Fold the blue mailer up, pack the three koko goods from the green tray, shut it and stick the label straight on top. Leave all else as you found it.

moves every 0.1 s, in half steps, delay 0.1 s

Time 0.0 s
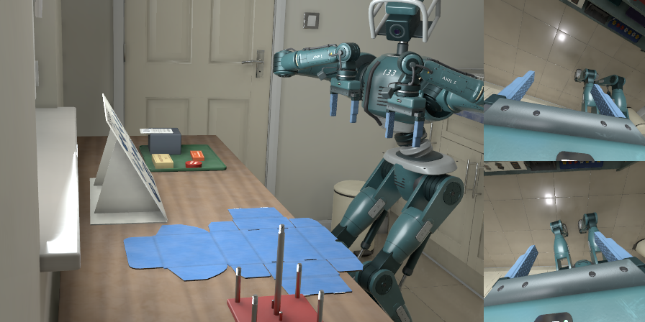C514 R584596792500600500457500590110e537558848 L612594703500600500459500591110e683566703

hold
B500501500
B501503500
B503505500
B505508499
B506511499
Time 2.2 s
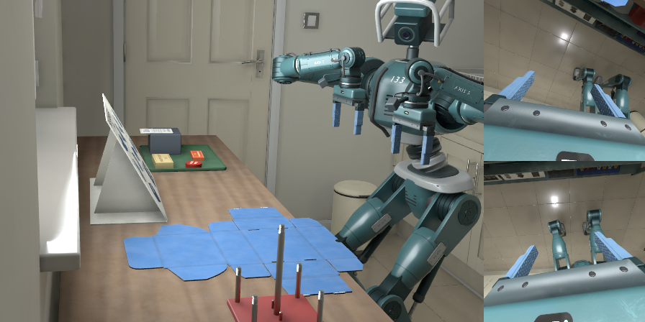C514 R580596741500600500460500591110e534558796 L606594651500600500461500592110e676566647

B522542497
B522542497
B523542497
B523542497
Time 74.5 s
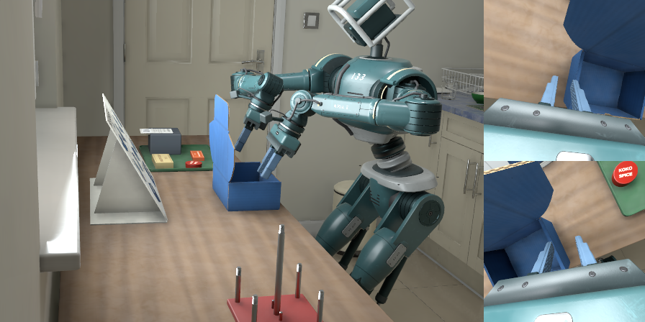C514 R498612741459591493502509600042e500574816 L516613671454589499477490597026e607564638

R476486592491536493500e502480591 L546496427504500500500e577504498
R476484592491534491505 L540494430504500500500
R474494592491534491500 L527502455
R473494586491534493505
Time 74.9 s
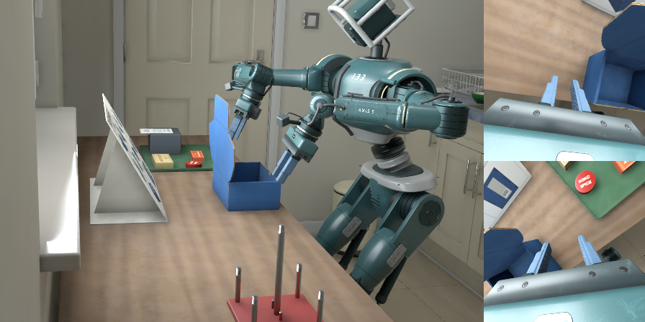C514 R492609762463593496530516594053e501569839 L525612656453588502477486596026e624565638

R471498577491534493500
R469500567491534491506
R455502558491534491500
R438504556491536493505
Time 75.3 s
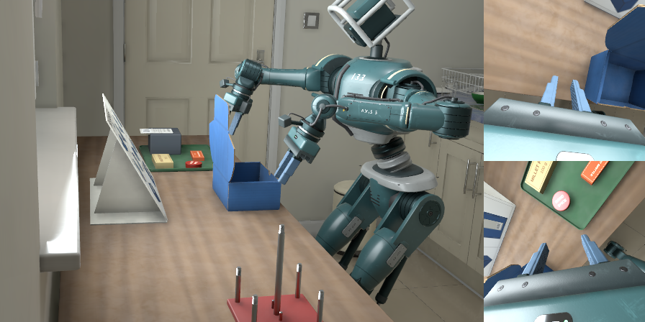C514 R485609776468595498553520582064e506570852 L525612656453588502477486596026e624565638

R424508552491534493500
R415510545491532493505
R409512538491532493500
R410514532491532493505
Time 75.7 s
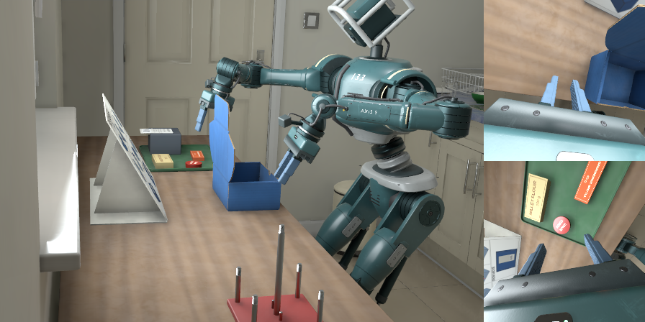C514 R470610785473596498570521568074e508571857 L525612656453588501477486596026e624565638

R409516526491532493500
R407518522490532495505
R414522515490534495500
R423526508490534495506
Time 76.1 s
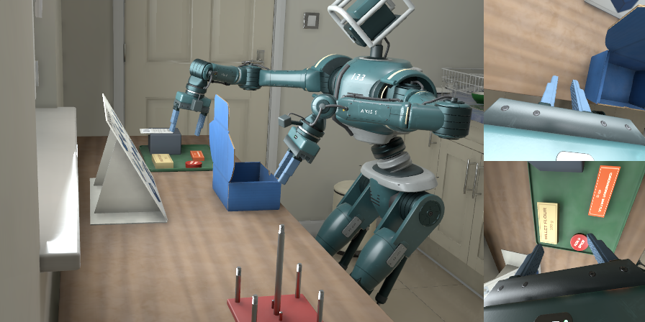C514 R449614791478597497587521545084e506573852 L525612656453588501477486596026e624565638

R438538499491534493500
R453548493490532495500
R475536493494520497500
R490514495
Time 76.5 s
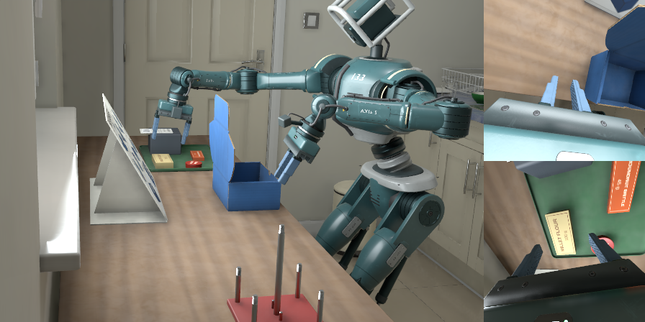C514 R439622790482598495595519525090e504575846 L525612656453589501477486596026e624565638

hold
hold
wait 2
L502500500
L502498500
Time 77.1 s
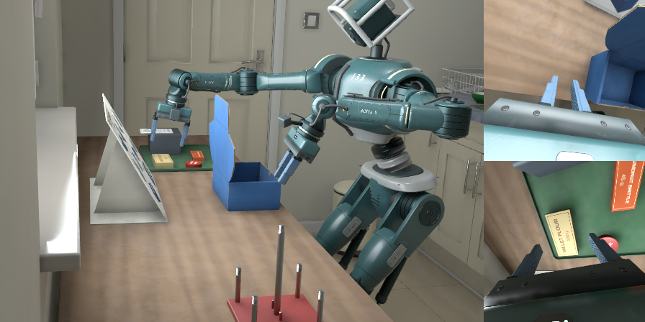C514 R439622790481598495595519524090e503576844 L525612656453588501477486596026e624565638

hold
hold
hold
R495530491
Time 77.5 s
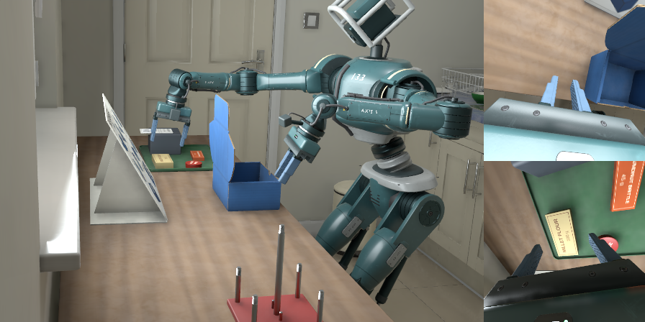C514 R439622790481598495595519524090e503576844 L525612656453588501477486596026e624565638

R490558483
R490568485
R491554493500500500492
R494538497
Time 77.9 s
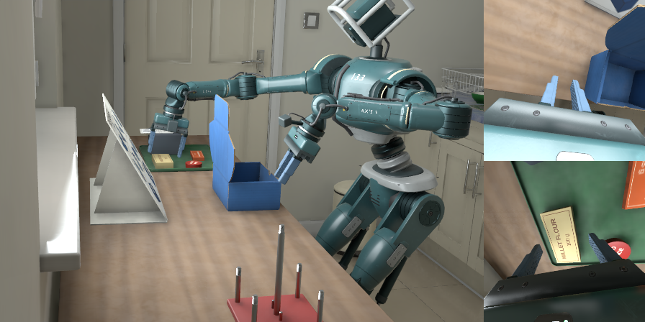C514 R437633787482598495595519524090e503580841 L525612656453589501477486596026e624565638

R496524500500500500466
R498512500
R500506500
hold
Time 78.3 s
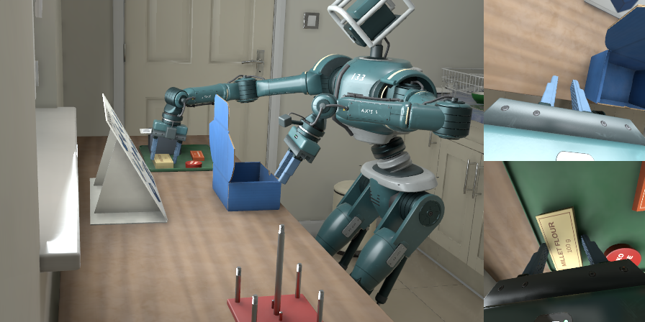C514 R436637787482598495595519524060e503582840 L525612656453588501477486596026e624565638

R500502500500500500490
R500502500500500500490
R500502500500500500490
hold
R500500500
R500492500
R500480500
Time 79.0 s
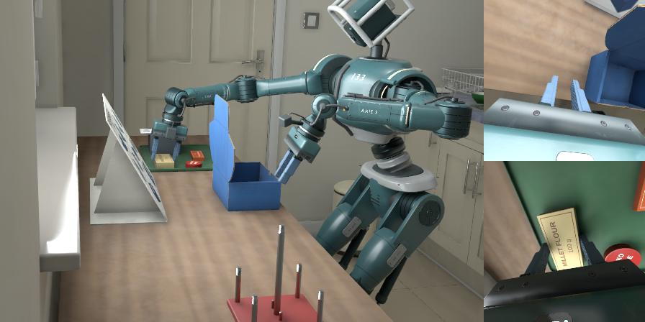C514 R436637787482598495595519524059e503582840 L525612656453589501477486596026e624565638

R502462500
R504454500
R504466500
hold
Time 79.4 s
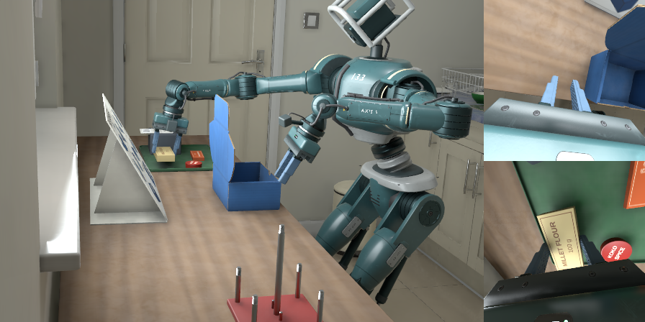C514 R437630787481598495595519524059e503579841 L525612656453588501477486596026e624565638

hold
hold
R512468501502486498500
R526438501502472498500
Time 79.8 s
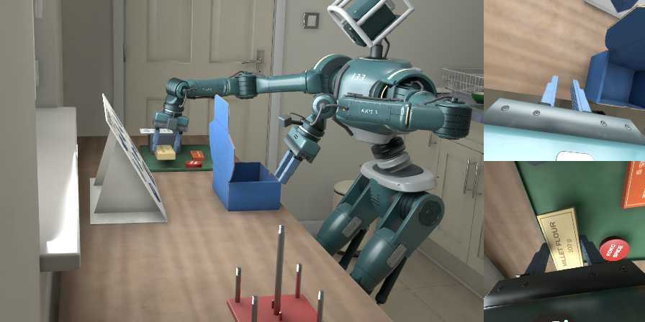C514 R437629787482598495595519525059e503579841 L525612656453589501477486596026e624565638

R547438495504464498500 L502500500
R568462485504464496500
R583478473504464496500
R590482464502466496500
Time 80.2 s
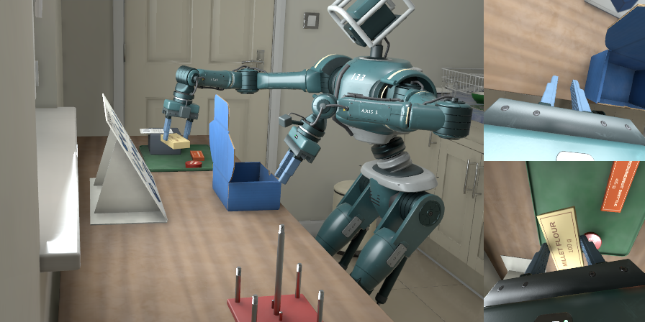C514 R448619786484599494586517548059e504575846 L525612656453588501477486596026e624565638

R593486458504470496500
R594490452504472496500
R590492445502470496500
R587492443502470496500
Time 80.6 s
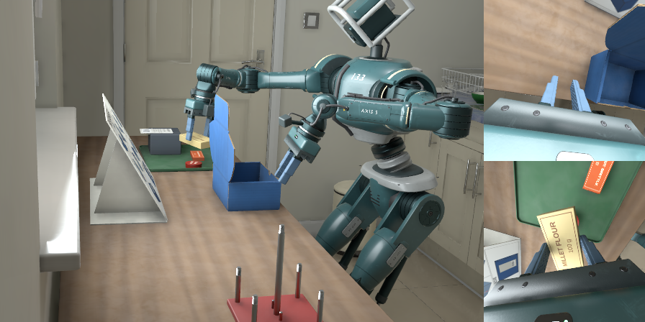C514 R467616777487599494574514566059e505575849 L525612656453589501477486596026e624565638

R583494437504470496500
R580496430504470496500
R569496421502466496500
R557498418504464496500
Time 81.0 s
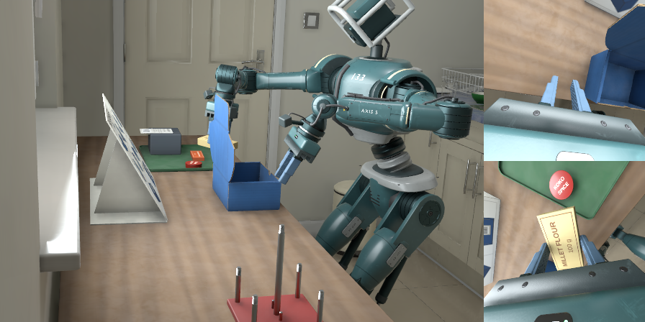C514 R484615764490599494557510581059e502575842 L526612656453589501477486596026e624565638

R550498413504462496500
R548500407504464496500
R545500404502464498500
R541500404502466498500
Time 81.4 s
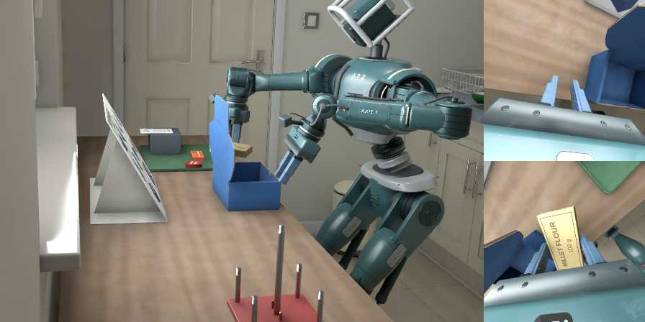C514 R496615743495600495531506595059e500574820 L525612656454589501477487596026e624565638

R534498405502466498500
R535498401504466496500
R531498401504466498500
R527500400502466498500
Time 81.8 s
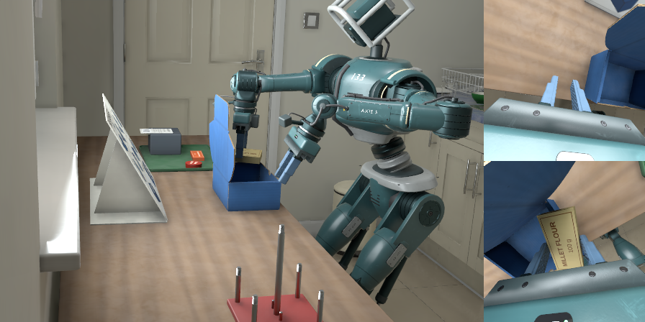C514 R503615726498600497510503599059e502573804 L525612656454589501477487596026e624565638

R519506399502468498500
R511516401502470498500
R503530414502470498500
R499544432502472498500
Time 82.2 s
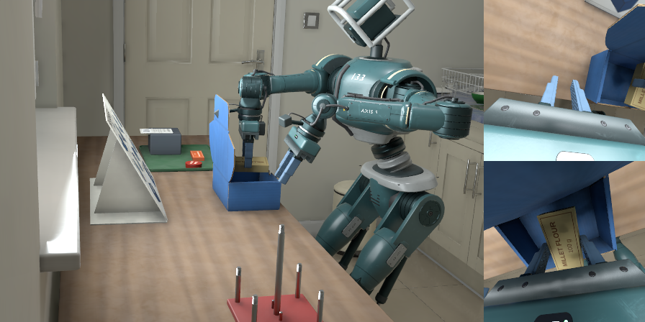C514 R506618703500600500484500599059e514570778 L526612656453589501477487596026e624565638

R496562459500484500500
R494572481
R494572495
R498564498500500500500
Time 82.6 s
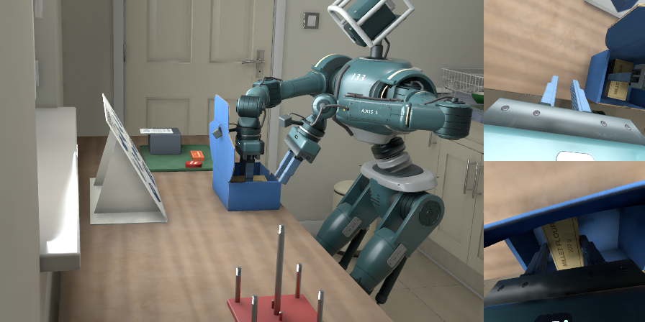C514 R506631697500600500477500597059e519576771 L525612656453589501477487596026e624565638

R500550500
R498536500500500500510
R498526502
R498524502502500500514
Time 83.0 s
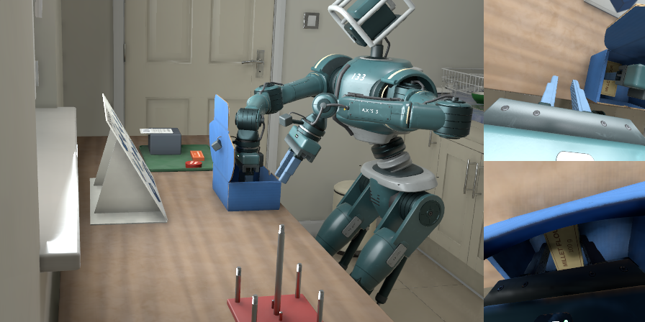C514 R506638697500600499477501597064e520579771 L526612656453588501477487596026e624565638

R500502500
hold
hold
hold
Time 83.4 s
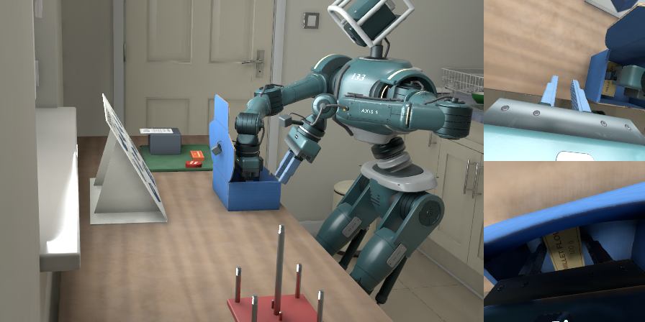C514 R506640697500600500477500597074e521580771 L526612656453588501477486596026e624565638

R502460500
R506422501
R511400507500506500500
R514406518500514500500
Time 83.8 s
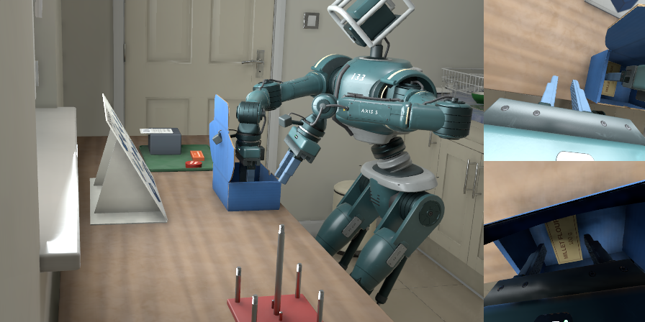C514 R507627698500600500479500598074e518574772 L526612656453588501477486596026e624565638

R508424539500524500500
R499448560500532500500
R488474577500538498500
R478490588500540498500
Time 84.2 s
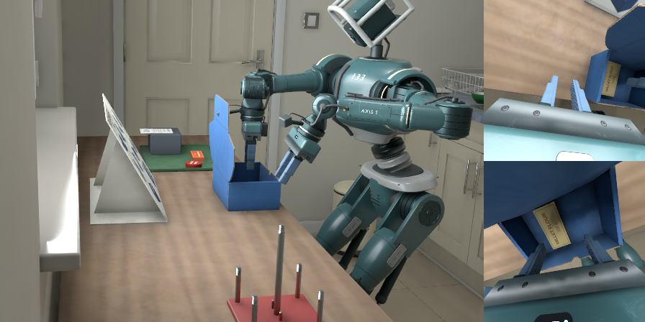C514 R507615709500600499500501600074e510569784 L525612656453588502477486596026e624565638

R471500595502538498500e460520592
R469502601502536500500e463518597 Le498498500
R467502603500534500500
R465502603500534498500
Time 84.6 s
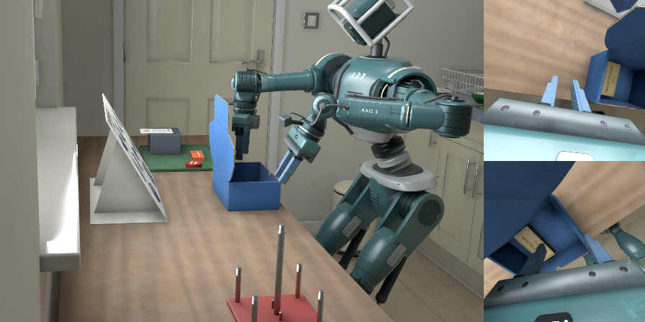C514 R501615729499600500525501597074e502572804 L526612656453588501477486596026e624565638

R463500601500534498500
R465502601502532500500
R465500601502530500500
R465500601500530498500
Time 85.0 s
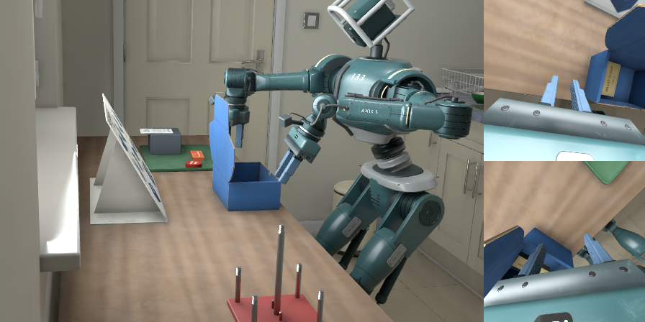C514 R493615750499600500547501588074e500573824 L525612656453588502477486596026e624565638

R463500601500532498500
R463500601502534500500
R465500599502532500500
R465502601500532500500
